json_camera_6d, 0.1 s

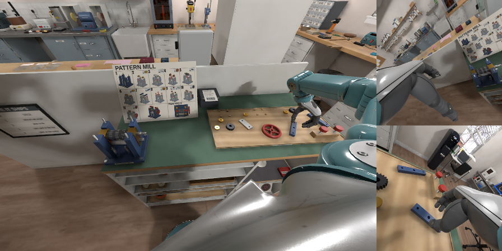R 559 -16 633, -1 68 73, 83 41 -37, 33, tips 15 23 124, 23 71 126, 7 71 126. L -376 -41 121, 0 67 74, 50 64 -58, 96, tips 15 12 123, 21 -106 124, 4 -106 125. Base. Head -30 48. Camera 1384, 0 -67 -74
{"right": {"position": [0.559, -0.016, 0.633], "rotation": [0.555, -0.607, 0.569, 0.832, 0.412, -0.372], "gripper": 0.033, "thumb": [0.015, 0.023, 0.124], "index": [0.023, 0.071, 0.126], "middle": [0.007, 0.071, 0.126]}, "left": {"position": [-0.376, -0.041, 0.121], "rotation": [0.866, -0.372, 0.335, 0.500, 0.642, -0.581], "gripper": 0.096, "thumb": [0.015, 0.012, 0.123], "index": [0.021, -0.106, 0.124], "middle": [0.004, -0.106, 0.125]}, "base": [0.000, 0.000, 0.000], "head": [-0.523, 0.836]}

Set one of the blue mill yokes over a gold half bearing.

{"right": {"position": [0.558, -0.003, 0.647], "rotation": [0.555, -0.615, 0.560, 0.832, 0.410, -0.374], "gripper": 0.033, "thumb": [0.015, 0.023, 0.124], "index": [0.024, 0.070, 0.125], "middle": [0.007, 0.071, 0.126]}, "left": {"position": [-0.376, -0.041, 0.121], "rotation": [0.866, -0.372, 0.335, 0.500, 0.642, -0.581], "gripper": 0.096, "thumb": [0.015, 0.012, 0.123], "index": [0.021, -0.106, 0.124], "middle": [0.004, -0.106, 0.125]}, "base": [0.000, 0.000, 0.000], "head": [-0.523, 0.836]}
